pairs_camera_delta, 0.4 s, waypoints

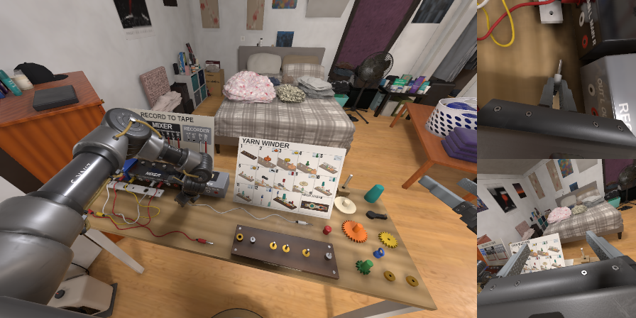R 472 55 372, -11 -60 79, 98 7 19, 110. L -247 186 757, -43 49 76, 51 -57 65, 12. Base. Camera 1435, 0 -75 -66

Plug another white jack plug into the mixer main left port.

R: position x=+0 y=+0 z=+0 | L: position x=-5 y=-12 z=-17 rotation rx=+0.0 ry=+0.1 rz=+0.2 grip=-12 | base forward=+0 left=+0 turn_left=+0.0
